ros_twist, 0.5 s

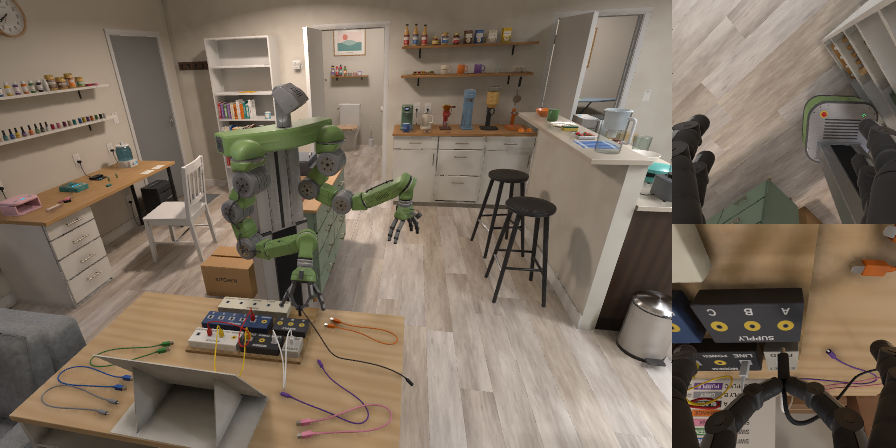R 391 -208 899, 36 -42 -83, 75 67 -1, 126, tips 18 -83 142, 18 82 143, -18 8 145, -18 -9 145. L 362 386 990, 0 0 -100, 0 -100 0, 126, tips 18 74 147, 18 -74 147, -18 -74 147, -18 74 147. Base. Camera 1383 -782 1775, -72 55 -43, 62 78 -4

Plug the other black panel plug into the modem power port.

right_twist: {linear: {x: 0.000, y: 0.000, z: -0.042}, angular: {x: 0.00, y: 0.00, z: 0.00}}
right_gripper: {position: 0.126}
right_thumb: {thumb_x: 0.000, thumb_y: 0.000, thumb_z: 0.000}
right_index: {index_x: 0.000, index_y: 0.000, index_z: 0.000}
right_middle: {middle_x: 0.000, middle_y: 0.000, middle_z: 0.000}
right_ring: {ring_x: 0.000, ring_y: 0.000, ring_z: 0.000}
left_twist: {linear: {x: 0.000, y: 0.000, z: 0.000}, angular: {x: 0.00, y: 0.00, z: 0.00}}
left_gripper: {position: 0.126}
left_thumb: {thumb_x: 0.000, thumb_y: 0.000, thumb_z: 0.000}
left_index: {index_x: 0.000, index_y: 0.000, index_z: 0.000}
left_middle: {middle_x: 0.000, middle_y: 0.000, middle_z: 0.000}
left_ring: {ring_x: 0.000, ring_y: 0.000, ring_z: 0.000}
cmd_vel: {linear: {x: 0.000, y: 0.000}, angular: {z: 0.000}}
